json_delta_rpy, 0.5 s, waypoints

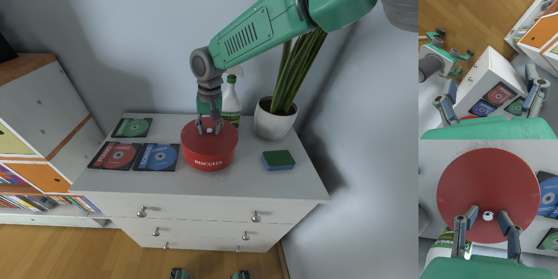R 538 14 103, 0 0 -100, 1 100 0, 41. L 316 498 164, 0 0 -100, 65 76 0, 116. Base. Head 1 44. Camera 125 7 455, 72 1 -69, 2 -100 0

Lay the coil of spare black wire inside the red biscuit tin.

{"right": {"position": {"x": -0.2, "y": -0.1, "z": 1.0}, "rotation": {"roll": 0.3, "pitch": -0.2, "yaw": 0.5}, "grip": 0.01}, "left": {"position": {"x": -0.4, "y": 0.1, "z": 0.1}}}
